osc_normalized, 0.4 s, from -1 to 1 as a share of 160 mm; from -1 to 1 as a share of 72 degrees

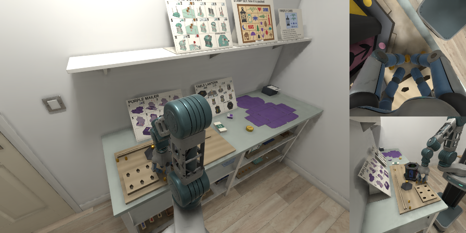R 411 -151 64, 1 -4 -100, 11 99 -4, 25, tips 0 -22 157, 22 0 158, 0 23 157, -22 0 158. Base. Camera 8 107 753, 63 -52 -58, -64 -77 0

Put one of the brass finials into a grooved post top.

[-0.003, -0.019, -0.136, 0.000, 0.000, -0.007, 0.69, 0.000, 0.000, 0.000, 0.000, 0.000, 0.000, 0.000, 0.000, 0.000, 0.000, 0.000, 0.000, 0.000, 0.000, 0.000]
